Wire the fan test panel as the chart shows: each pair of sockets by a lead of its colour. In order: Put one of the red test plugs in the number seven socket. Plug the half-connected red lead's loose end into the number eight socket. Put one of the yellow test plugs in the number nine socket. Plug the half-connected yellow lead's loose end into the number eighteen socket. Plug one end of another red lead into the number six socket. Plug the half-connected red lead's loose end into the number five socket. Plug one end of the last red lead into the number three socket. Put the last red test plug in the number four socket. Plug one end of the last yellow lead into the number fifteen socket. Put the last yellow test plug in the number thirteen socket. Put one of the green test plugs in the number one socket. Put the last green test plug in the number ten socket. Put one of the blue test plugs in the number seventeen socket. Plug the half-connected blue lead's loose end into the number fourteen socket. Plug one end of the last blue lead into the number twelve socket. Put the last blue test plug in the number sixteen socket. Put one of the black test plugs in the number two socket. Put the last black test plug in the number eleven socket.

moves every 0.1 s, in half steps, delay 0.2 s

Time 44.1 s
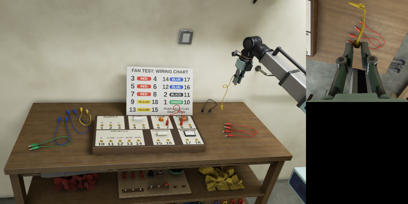C529 R631642588493599514590500544014e647594560

R451630483492478495500
R441642454496488498500
R430638437502494502500
R415618430515496513500
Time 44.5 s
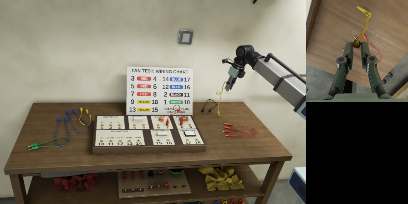C529 R624656595489598514577500564014e644606566

R401592427526498524500
R387562428536498532500
R376538431538498537500
R370524433538498535500
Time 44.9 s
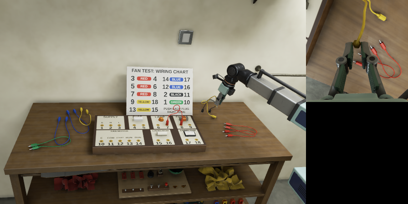C529 R609678583482596522575499566014e636625554

R368522437534498532500
R378538440524498524500
R393552445515498515500
R423558457
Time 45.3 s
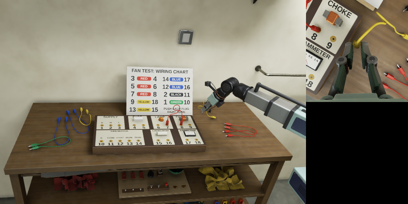C529 R588683572465585540574499567014e628635534

R450550471
R477532484
hold
hold
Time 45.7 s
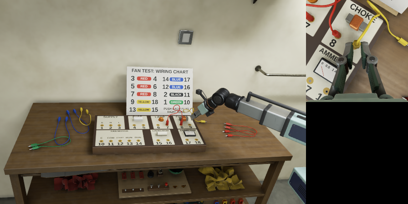C529 R576692565461581544574499567014e618645525

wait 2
R498508500
R498516500
R498522500
R500524500
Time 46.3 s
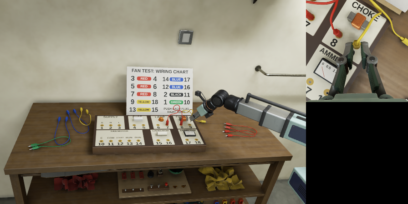C529 R575693565461581543574500567014e617647525

R500522500
R500520500
R500516500
R500512500
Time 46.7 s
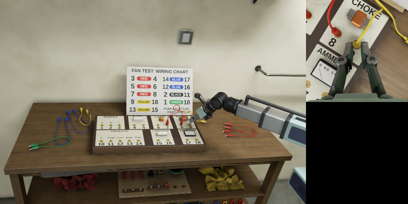C529 R575697565461581543574500567014e617650525

hold
hold
hold
R498512500498500498500
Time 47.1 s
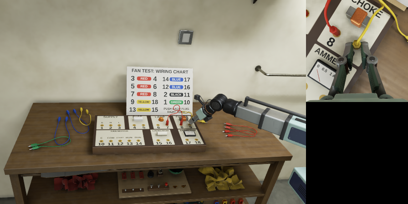C529 R575699565461581544574500567014e617652525

R498522502496500498500
R496530502
R496532502496500498500
hold
R498526502
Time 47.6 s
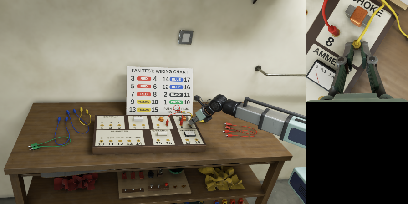C529 R575700565461581543574500567014e617653525

R498522502494500496500
hold
hold
hold
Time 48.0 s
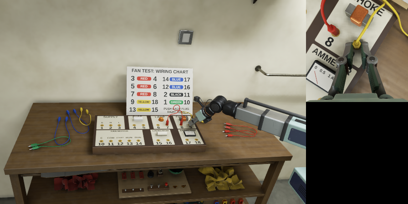C529 R575701565461581544574500567014e617654525

R498512502
R498506500498500498500
R500500500
R500498500
R500496500
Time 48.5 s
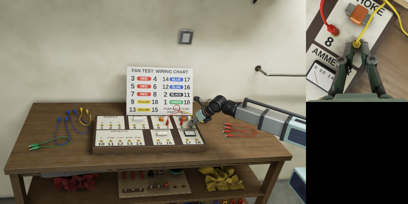C529 R575702565461582543574500567014e616654525

R500496500500500500500
hold
hold
hold
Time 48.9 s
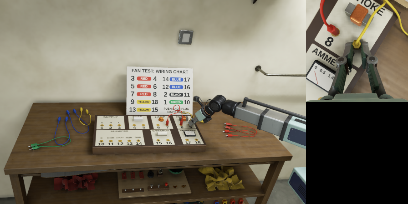C529 R575701565462582542574500567014e616653525

R500500500500500500500
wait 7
R500500500500500500514
R500498500
hold
hold
hold
hold
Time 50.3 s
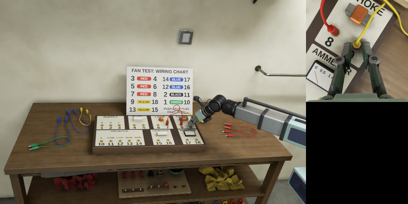C529 R575701565462582542574500567028e616653526

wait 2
R504488494
R511474487
R524448472
R537424460
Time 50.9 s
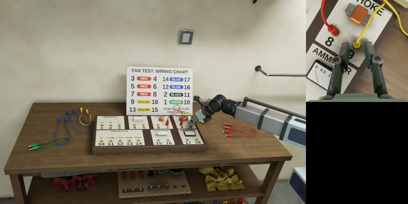C529 R575700565462582542574500567028e616653525

R548402449
R554392444
R556392444
R553400451
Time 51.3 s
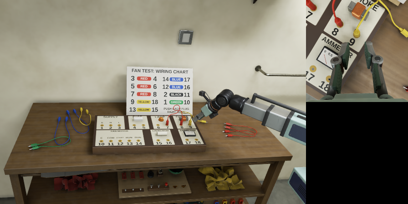C529 R581688558462582542574500567028e622644520

R544420465
R534444478
R521470489
hold
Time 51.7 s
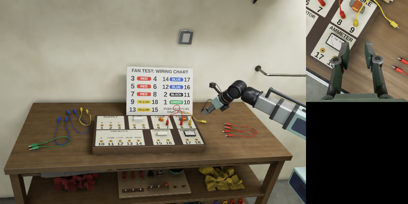C529 R589672550462582542574500567028e630630512

R502498498502500500500
R500500500
hold
hold
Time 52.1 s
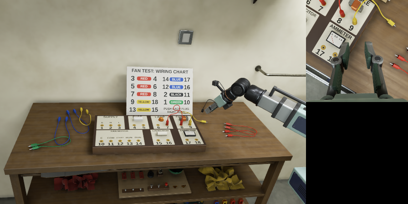C529 R591670549462582543574500567028e633627510

B500502500
B500509500
B500520500
B500531500
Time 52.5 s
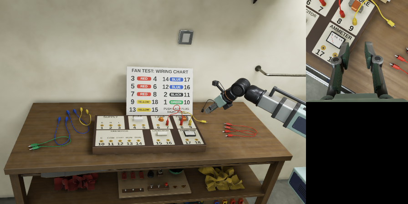C529 R591669549461582543574500567028e633627510

B499540500
B499548500
B500555500
B499562500
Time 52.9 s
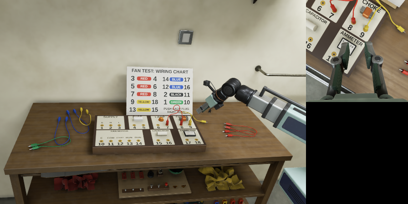C529 R577669547461582543574500567028e621627508

B499566500
B499569500
B499569500
B499569500
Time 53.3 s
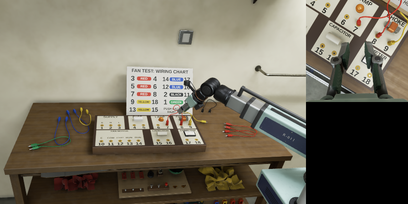C529 R551669543461582543574500567028e596627504

B499567501
B499563500
B499558500
B499551500
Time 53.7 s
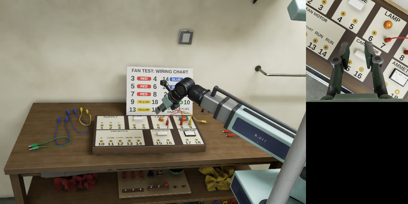C529 R522670538461582543574500567028e567627499

B500543500
B500534500
B499525500
B500514500
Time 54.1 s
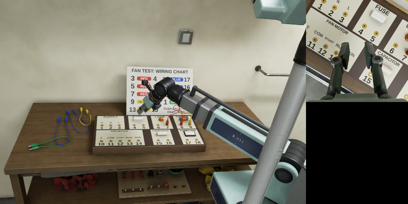C529 R504670534462582543574499567028e545627495

hold
hold
hold
hold
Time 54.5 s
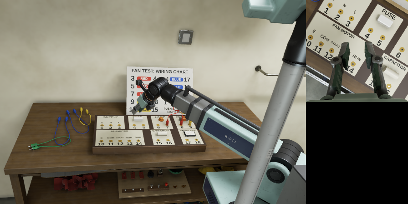C529 R497670534462582543574500567028e538627494

hold
hold
R511496509
R527490520
R555480542496496498500
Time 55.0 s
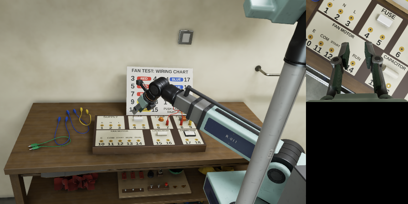C529 R497669533461582543574500567028e539627494

R582472560492492493500
R601464579485486485500
R612462586478480476500
R612462590470474466500
